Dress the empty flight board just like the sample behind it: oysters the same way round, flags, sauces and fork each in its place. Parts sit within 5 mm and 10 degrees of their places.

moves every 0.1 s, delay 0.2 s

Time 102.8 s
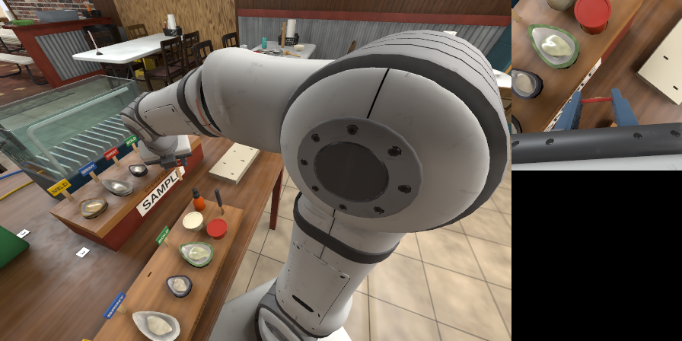C542 R440595356481588543591500540039e521518275

R494497444498477500500
R497498443499478499500
R500498443499479499500
R502498443498480499500
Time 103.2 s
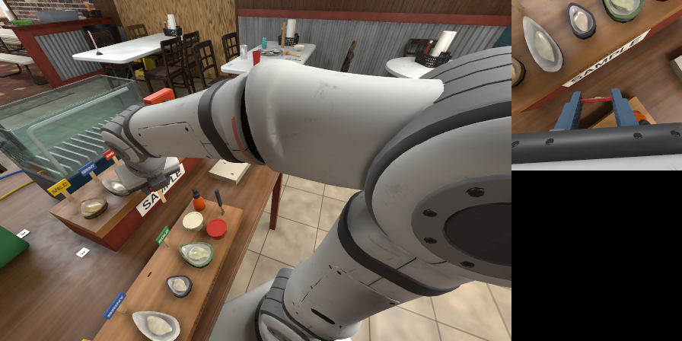C542 R436594330467589532570500572039e536519267

R504499445498480500500
R505502446499481500500
R505509451499483499500
R504515458499486499500
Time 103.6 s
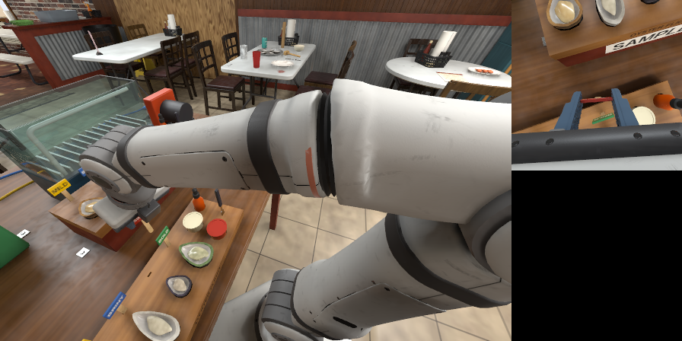C542 R436593309461589522549500587039e545521267

R502518473499491499500
R502518486499495500500
R501512495
hold
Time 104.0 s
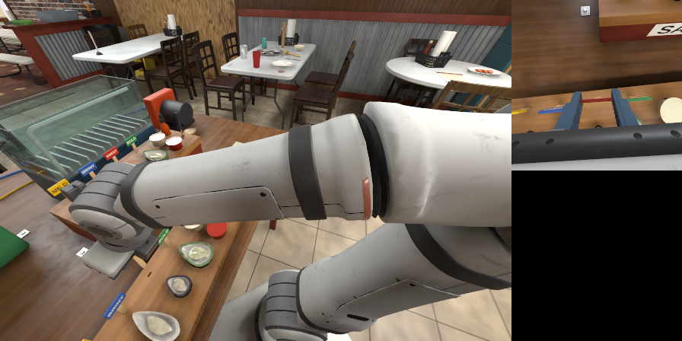C542 R438599292458590514530499595039e551522271

R500500500
hold
hold
R502501500
R503502499
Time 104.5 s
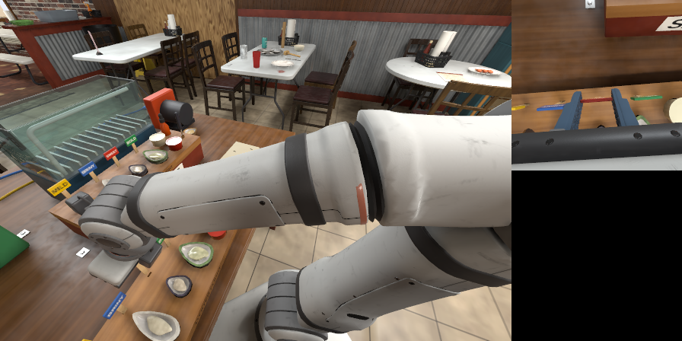C542 R438602291458590513529500596039e551522271

R503503499
R501503500
R500504500
R500506500
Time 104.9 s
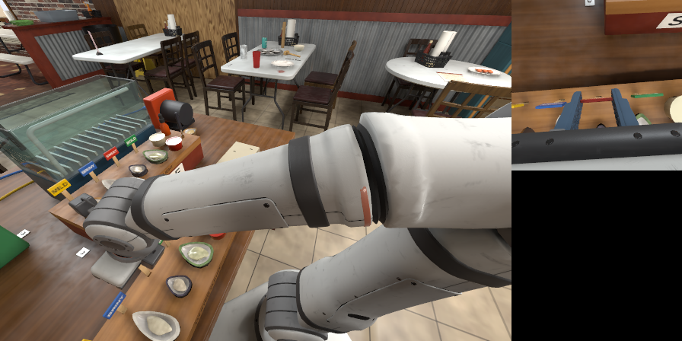C542 R439603291458590513529500596039e552523271

R500508500
R500510500
R500510500
R500510500
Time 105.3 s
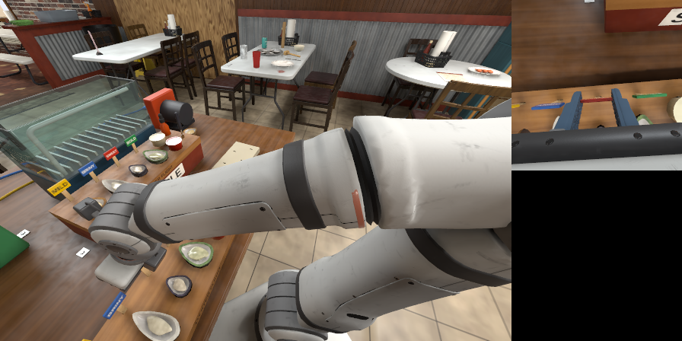C542 R439605291458590513529500596039e551522271

R500506500
hold
hold
R500500500500500500511
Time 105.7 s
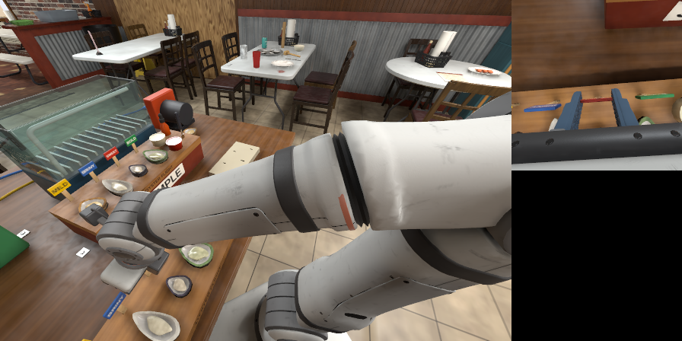C542 R439609291458590513529500596039e550522271

hold
hold
hold
R500498500
R500489500
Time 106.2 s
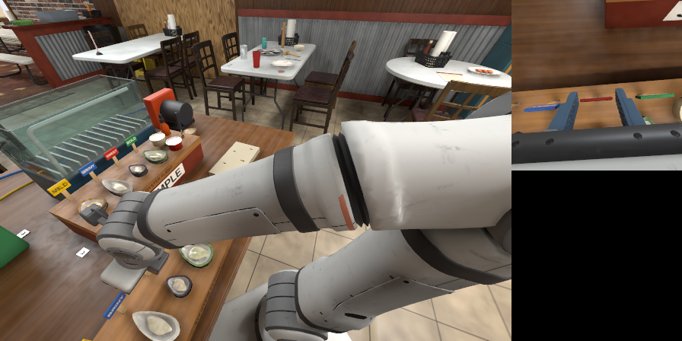C542 R439609291458590513529500596050e549522271

R500479501
R498467507
R495460514500501500503
R492461526500502500500
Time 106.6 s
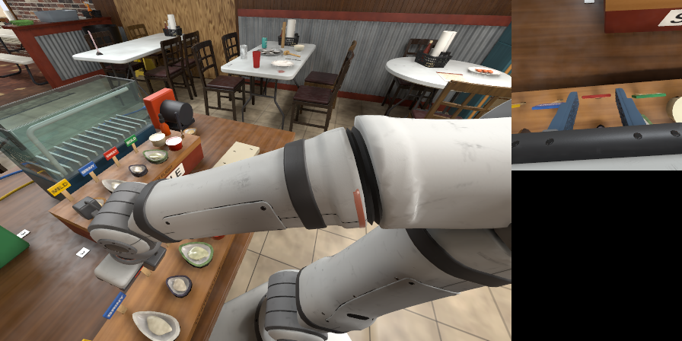C542 R439601292458590513529500596050e552523270

R489468537500502500504
R486478547500503501500
R485485551501503501500
R485490554501503501500
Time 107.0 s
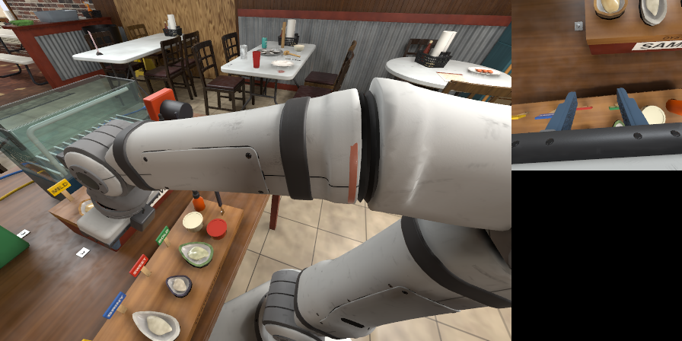C542 R435588303458590513531500595054e549522267

R485492555501503501504
R486493556501504501500
R486492555501504500503
R486492555501504501500
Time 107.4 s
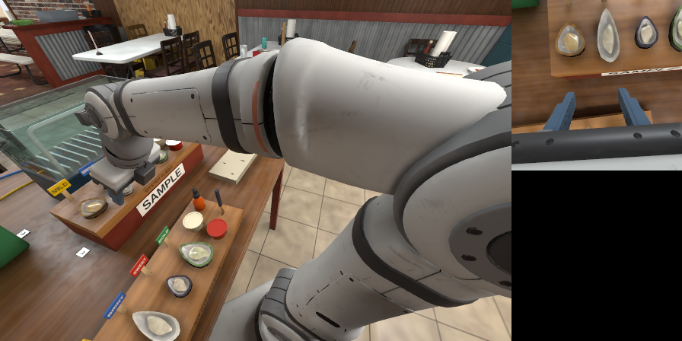C542 R429583326457589516536500593058e535519267

R487492556501504501500
R489492556501504501500
R489492556501503501505
R489491556501504501500
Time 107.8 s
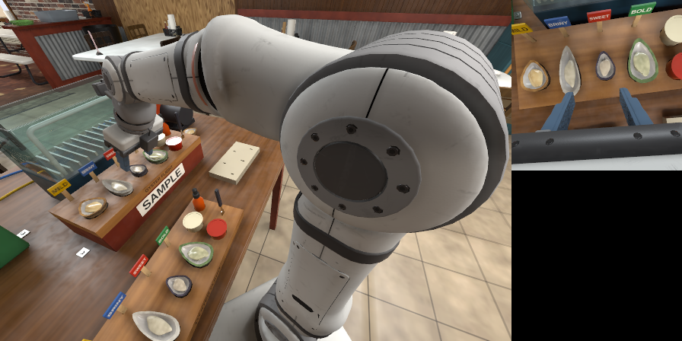C542 R424580349458589519541500591061e520518276

R490491556501504501500
R492491556501504501500
R493491557501504501505
R495490557501504501500
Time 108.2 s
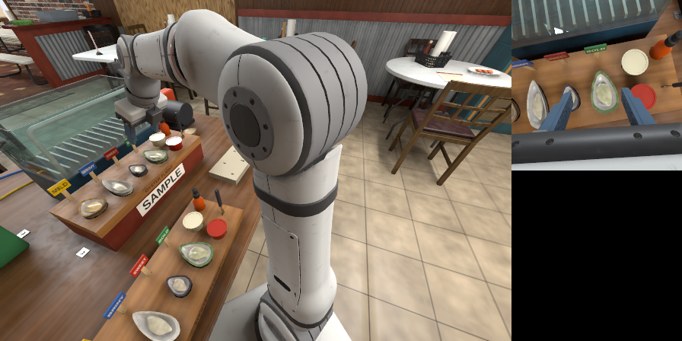C542 R419576375458588521546500589066e506520293

R496490556501504501504
R498489556501505501500
R499489556501505501503
R501489557501505501500
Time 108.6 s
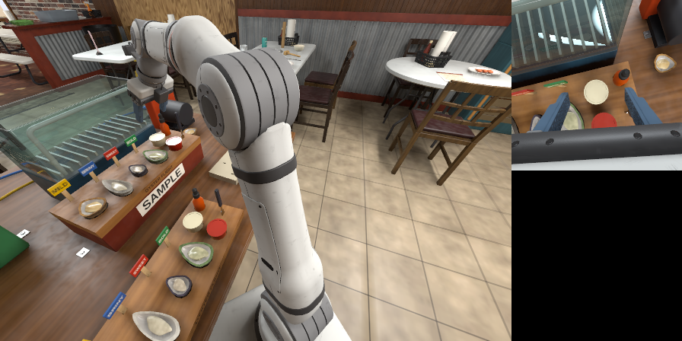C542 R418572399458588524551500586075e497527309

R504488557501505501504
R507488556501505501500
R510492555502505502500
R510506549502505502500
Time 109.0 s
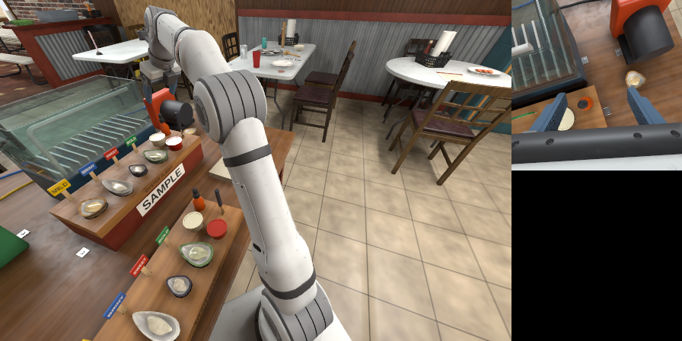C542 R419568420459587527556500583082e491535323

R509522541501505501503
R507535530
R505541521501502500500
R504543512
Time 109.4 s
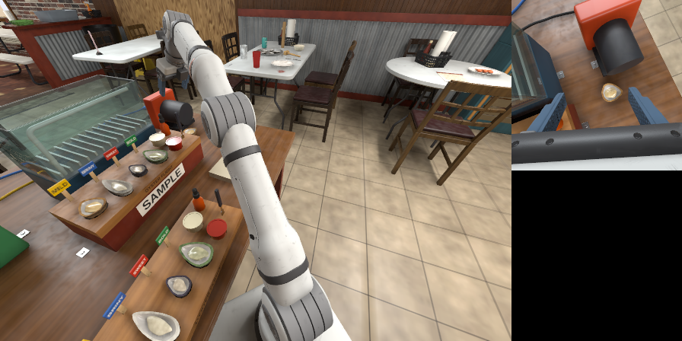C542 R423575440460586531562500579085e487552342

R502543508501501501500
R502543505
R502543504500501500500
R501541502
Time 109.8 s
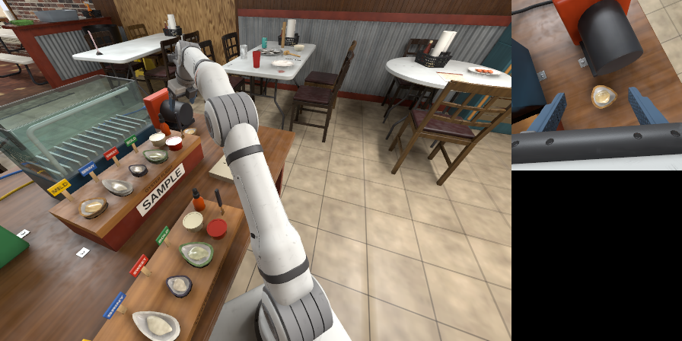C542 R424591444460586532563500578085e488551342

R500539501
R500532500
R501524500
R501513500
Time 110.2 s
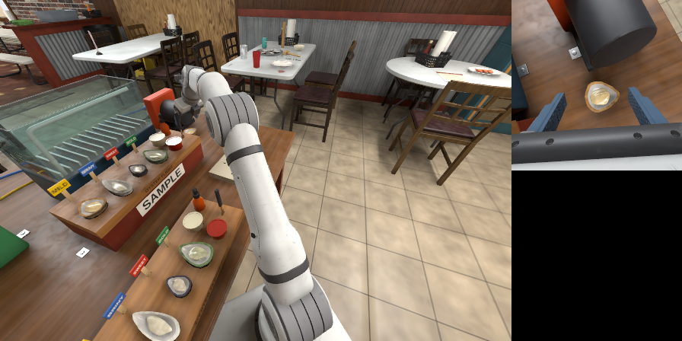C542 R425609445460586533563500578085e488551342

hold
hold
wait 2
R501505502
R502510504
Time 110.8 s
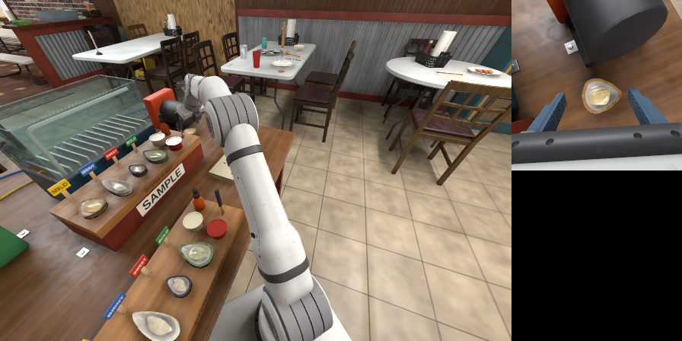C542 R425613445460586533563500578085e488551343

R502515505500501500500
R501515504500501500491
R500513503
R499510502
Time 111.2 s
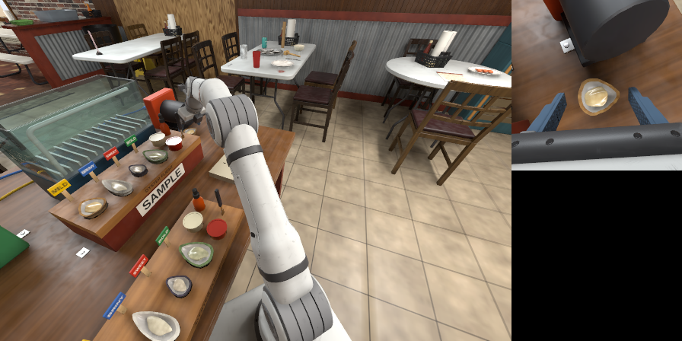C542 R425616446460586533563500577085e488553344

R499506501
R499504501
hold
hold
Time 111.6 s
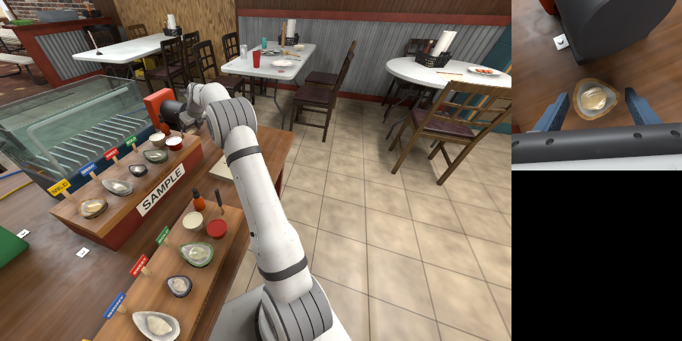C542 R425621447461586533564500577076e488555345

R500499500500500500485
hold
hold
hold
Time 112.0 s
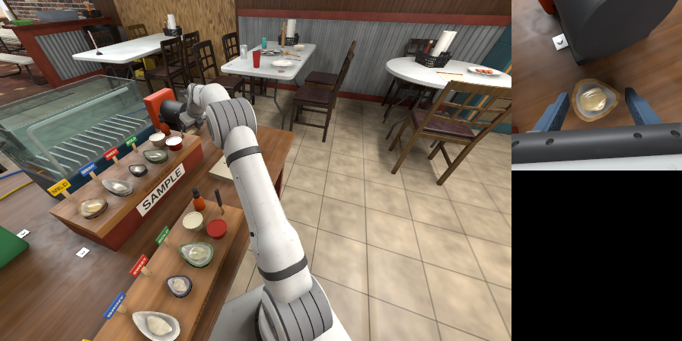C542 R425621448461586533564500577070e488555346

hold
hold
R500489499
R500477499
R500463499
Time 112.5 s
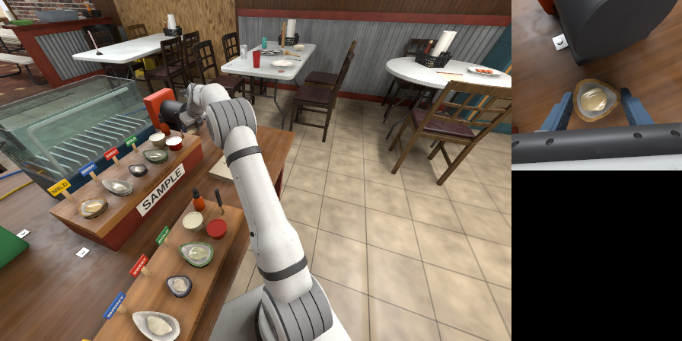C542 R425621448461586533564500577064e488555346

R499455499500499500500
R499450497
R499449494500498500500
R499449492500497500500
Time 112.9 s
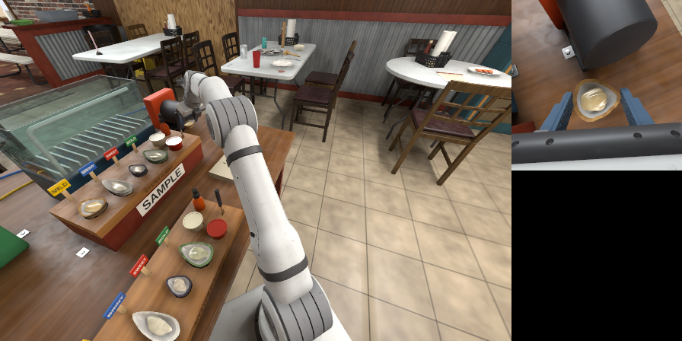C542 R425605447460586533563500577064e488553344

R498448489500496500500
R496450483500494500500
R495453476500491501500
R494461465500487501500
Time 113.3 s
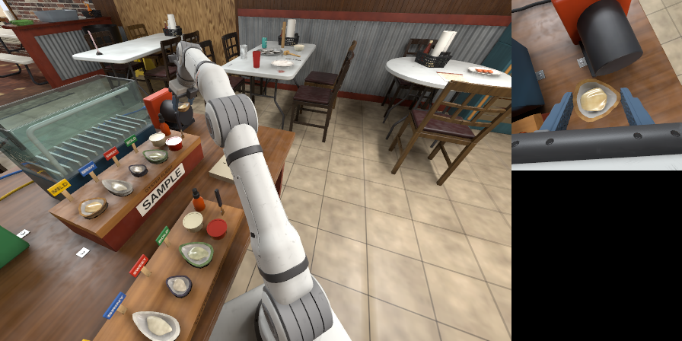C542 R424587444459586531560500580064e488552343

R493471454500484500500
R492486446500481500500
R492497443500480500500
R494502441500480500500
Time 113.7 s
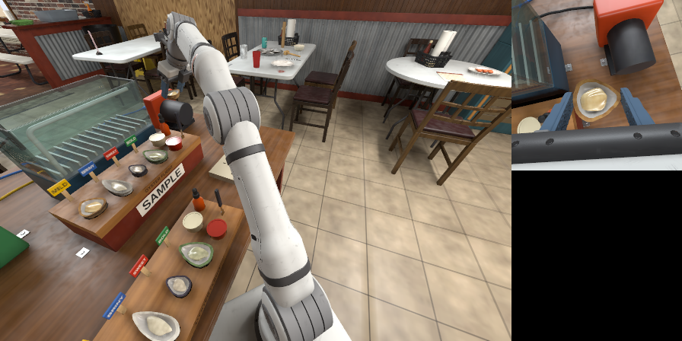C542 R422570430454586524546500589064e490545336

R495502439500480500500
R498502440499481500500
R500502440499481500500
R501502440499481500500
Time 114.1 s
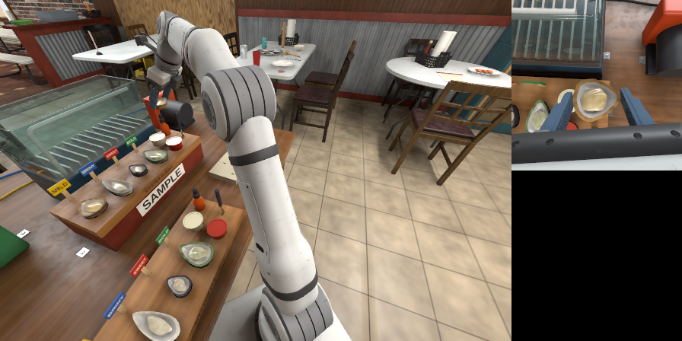C542 R419570403449586509515499599064e496530316

R503502439500481500500
R504502439500482500500
R505502439499482500500
R506501440499483500500
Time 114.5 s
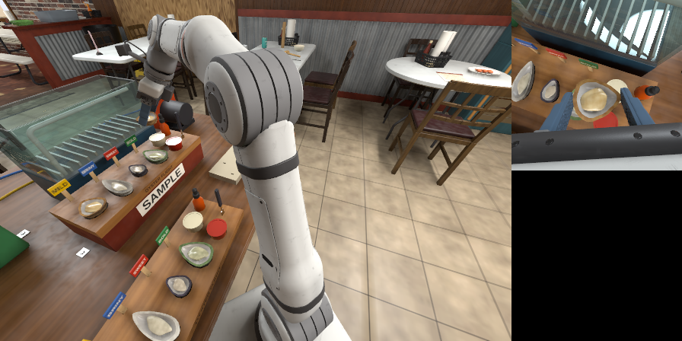C542 R419571381448586496492499600064e501524305

R507502441500483499500
R509501441500483499500
R510502441499483500500
R510502442499484500500
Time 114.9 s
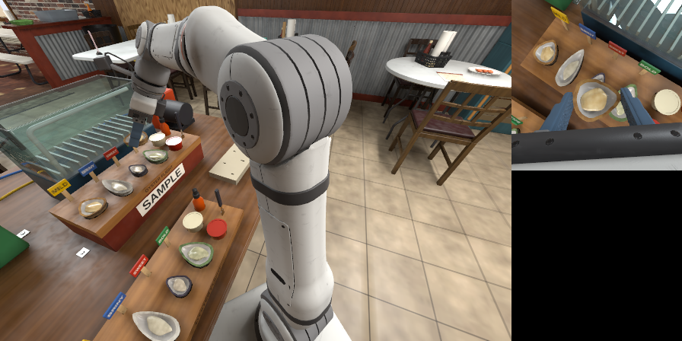C542 R422572356451586484467499595064e508520292

R511501441499484500500
R512501442500485500500
R513501442500485500500
R514501442500485499500
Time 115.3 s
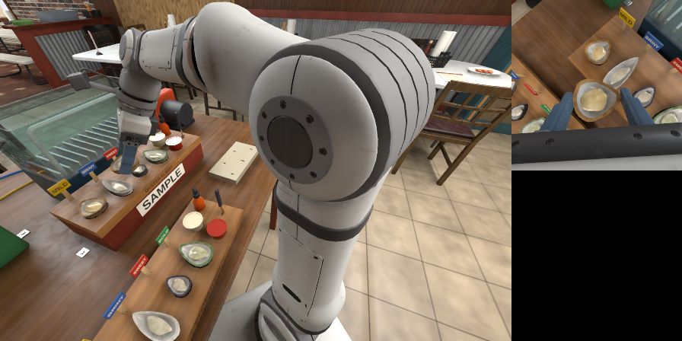C542 R426573331456586473446500584064e516518280

R514502443499485499500
R515502443499485500500
R515501443499485500500
R516501443500486500500
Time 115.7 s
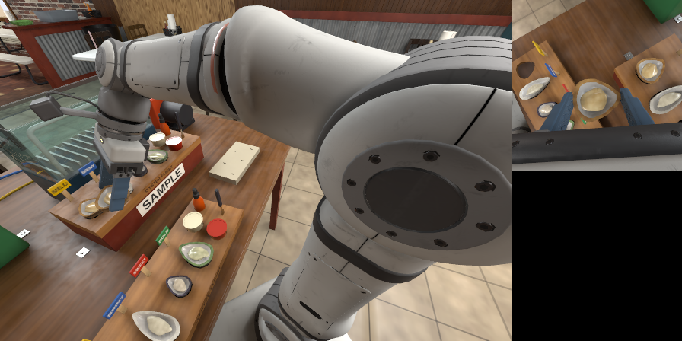C542 R431574307464586464429500571064e526518271

R516501444500486500500
R517502444500486500500
R516505445499487499500
R515512449499488499500
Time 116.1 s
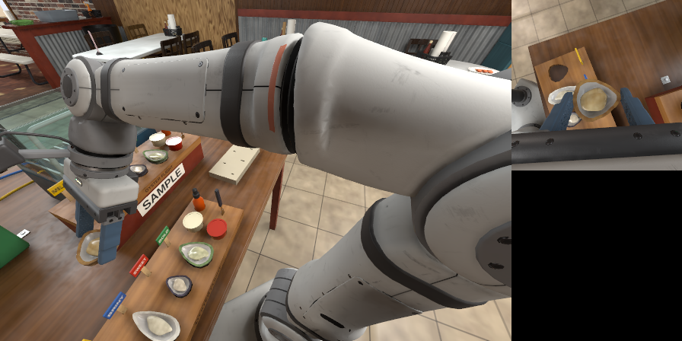C542 R439575280473586457415499552064e541520267

R514520454499489500500
R512529462500491500500
R509536470500493500500
R506540479499495500500
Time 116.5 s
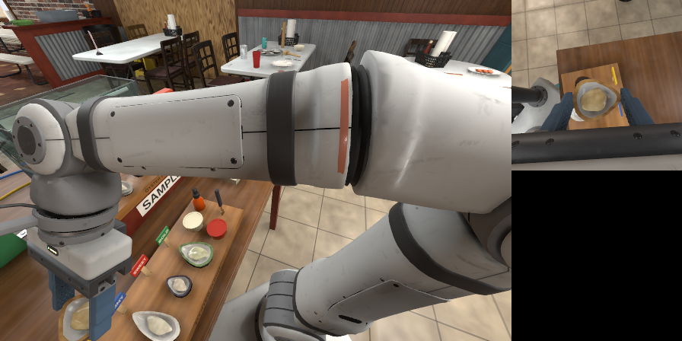C542 R445582259481586453407500537064e548521271

R504542486499496500500
R503542491
R502540494500499500500
R501533497
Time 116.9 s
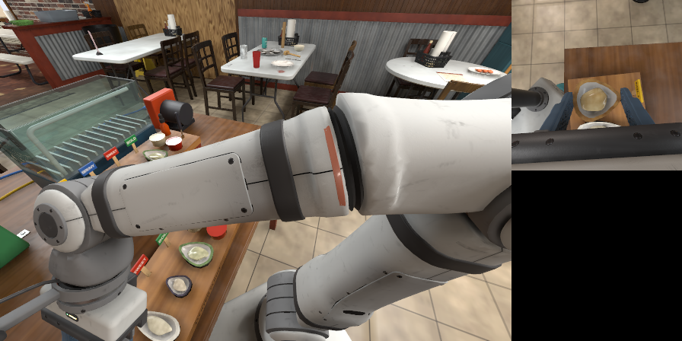C542 R448596251484586451405500531064e546521273

R500525499
R500513500
hold
hold
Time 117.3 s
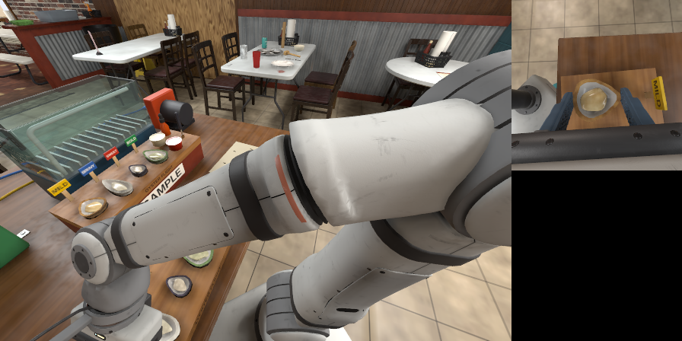C542 R448612249485586451405500530064e540519274

hold
R500500500
R500502500
R499506500
R499509500
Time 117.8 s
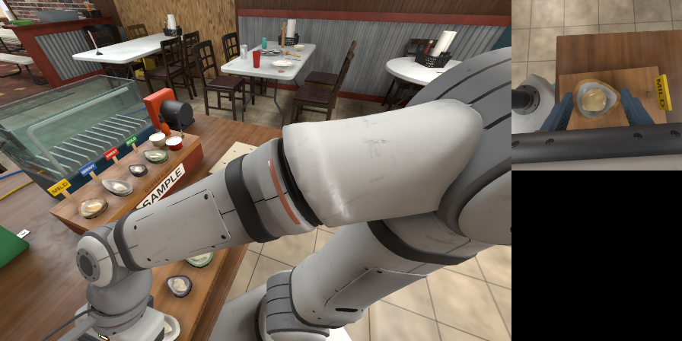C542 R448612249484586451405500530064e540519274

R499510500
R500508500
R500505501
R500502500500500500506
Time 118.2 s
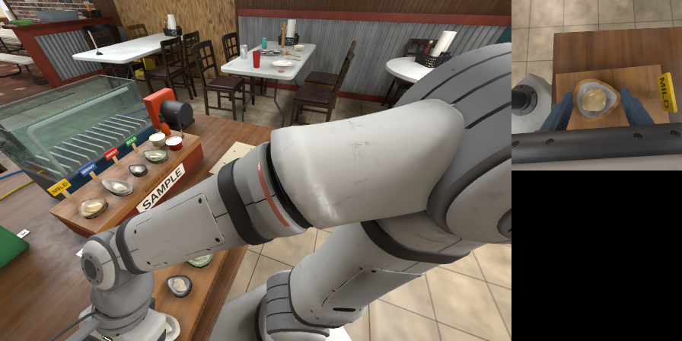C542 R448616249484586451405500530064e537519274

hold
R500500500
hold
hold
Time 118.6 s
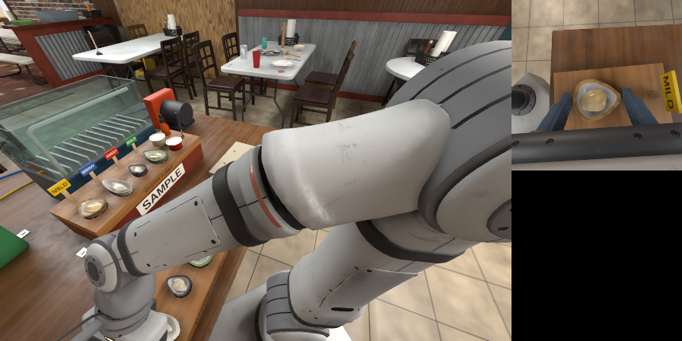C542 R448617249485586451405500530070e537519274

hold
R500489500
R501477501501500500503
R504463503502499500500
R506455506503499499508
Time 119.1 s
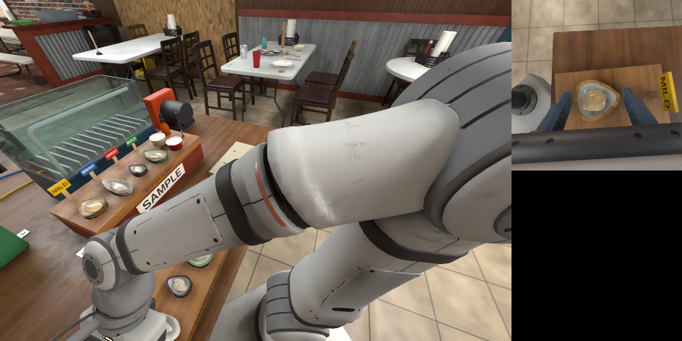C542 R448614250484586451405500530070e538519274

R509449509504500498500
R511448510504500498505
R511448510505499498500
R511451510505499498500
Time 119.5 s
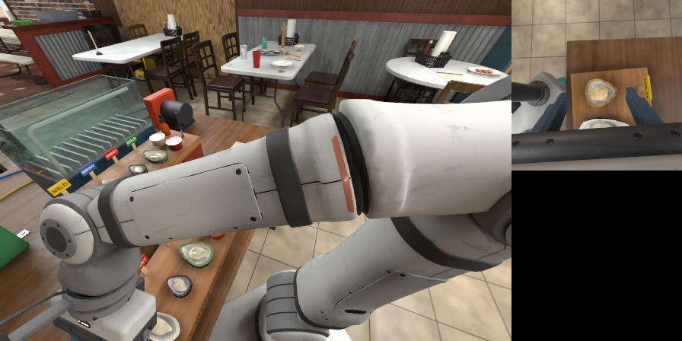C542 R451595252486588455404500530082e548521273

R509462508504499499500
R506474506502500499500
R503487503
R501496501500500500503
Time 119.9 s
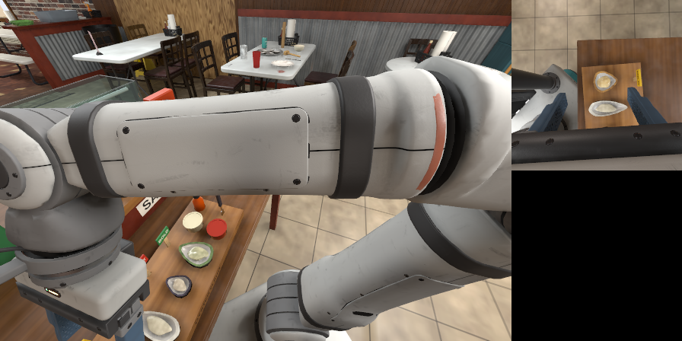C542 R455575256488591461404500529083e555524272

hold
hold
hold
hold
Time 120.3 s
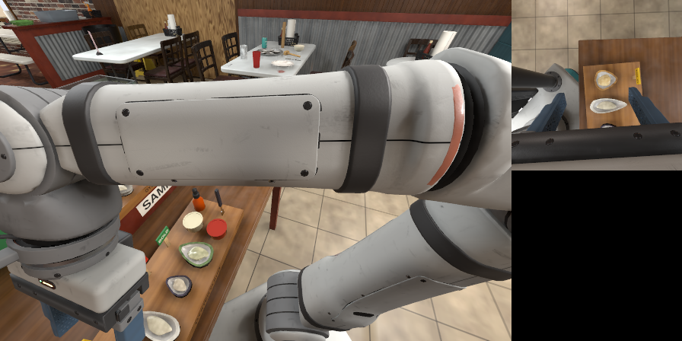C542 R456574257488591461404500529086e556524272

hold
hold
hold
hold
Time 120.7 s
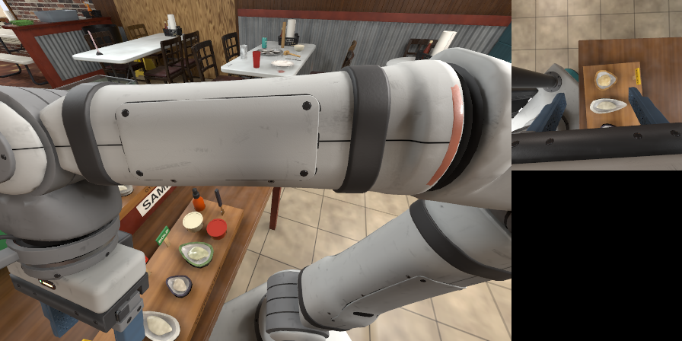C542 R456574257488591461404500529086e556524272

hold
hold
hold
hold
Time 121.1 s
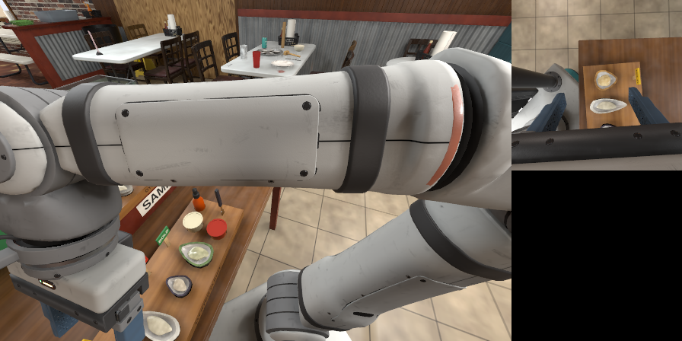C542 R456574257488591461404500529086e556524272

done
